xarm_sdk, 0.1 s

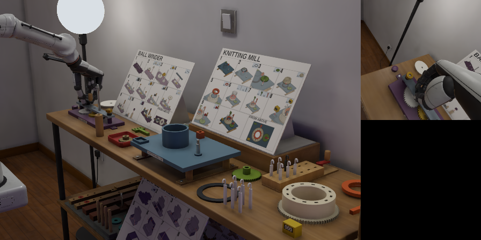R 590 260 72, 1 -1 -100, 91 42 1, 9, tips 22 50 176, 33 80 177, 8 81 176, -14 61 79, -31 59 72. Base. Camera -296 -1737 638, 54 79 -30, 82 -57 -2
arm.set_servo_cartesian([589.7, 260.4, 71.8, 179.6, 0.6, 114.8])
arm.set_gripper_position(56)
arm.move_thumb(21.5, 50.0, 176.2)
arm.move_index(33.0, 79.6, 176.9)
arm.move_middle(7.6, 80.8, 176.0)
arm.move_ring(-14.4, 61.3, 79.4)
arm.move_little(-31.3, 59.5, 72.2)
base.move(0.0, 0.0, 0.0)

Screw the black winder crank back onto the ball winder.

arm.set_servo_cartesian([587.8, 258.7, 55.9, 180.6, 0.5, 114.7])
arm.set_gripper_position(0)
arm.move_thumb(27.0, 93.2, 156.8)
arm.move_index(29.3, 60.8, 168.9)
arm.move_middle(7.3, 61.1, 166.7)
arm.move_ring(-14.6, 61.7, 78.9)
arm.move_little(-30.1, 58.5, 72.7)
base.move(0.1, 0.0, 0.0)
